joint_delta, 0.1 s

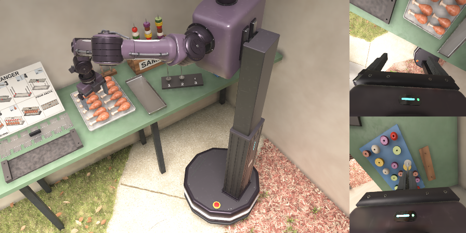R joints 97 88 -116 100 -72 -4 -129, 370 -486 206, 0 -1 -100, 76 -65 1, 5. L joints -39 122 17 100 -59 20 121, 452 429 292, 0 0 -100, 0 -100 0, 110. Torso joints 946. Base. Camera -452 927 1245, 43 -49 -76, -80 -60 -7

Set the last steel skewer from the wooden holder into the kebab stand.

R481483511601500472410495 L500499500500500500500500 B500500500
